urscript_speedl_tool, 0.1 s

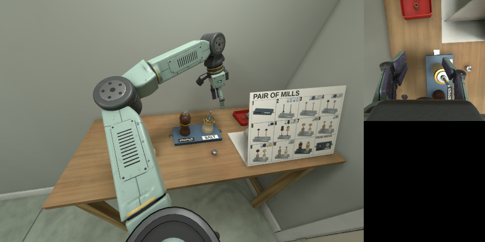R 182 313 510, 31 95 3, 9 1 -100, 75. Base. Head -9 41. Camera 1340, 0 66 75, 100 0 0

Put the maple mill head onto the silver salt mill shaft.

speedl(in_tool([-0.210, 0.072, -0.097, 0.03, -0.16, -0.04]), a=5)
rq_move(96)
set_base([0.000, 0.000, 0.00])
set_head([0.00, 0.00])
